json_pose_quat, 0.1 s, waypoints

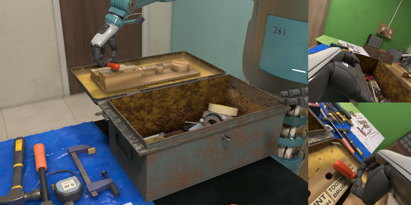R 577 -399 955, -3 6 -100, 100 -1 -3, 0, tips 18 38 106, 22 50 108, 6 45 63. L 377 159 1004, 1 -92 -39, -99 4 -12, 96, tips 15 12 123, 21 -106 124, 4 -106 125. Base. Camera 1090 452 1321, -58 -68 -45, -77 64 2
{"right": {"position": [0.577, -0.399, 0.955], "rotation": [0.034, -0.711, -0.702, -0.010], "gripper": 0.000, "thumb": [0.018, 0.038, 0.106], "index": [0.022, 0.050, 0.108], "middle": [0.006, 0.045, 0.063]}, "left": {"position": [0.377, 0.159, 1.004], "rotation": [0.361, 0.554, -0.625, 0.416], "gripper": 0.096, "thumb": [0.015, 0.012, 0.123], "index": [0.021, -0.106, 0.124], "middle": [0.004, -0.106, 0.125]}, "base": [0.000, 0.000, 0.000]}

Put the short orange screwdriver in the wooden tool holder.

{"right": {"position": [0.577, -0.398, 0.950], "rotation": [0.026, -0.714, -0.699, -0.006], "thumb": [0.021, 0.046, 0.101], "index": [0.021, 0.043, 0.103], "middle": [0.006, 0.044, 0.063]}, "left": {"position": [0.377, 0.160, 1.004]}, "base": [0.001, -0.001, 0.001]}
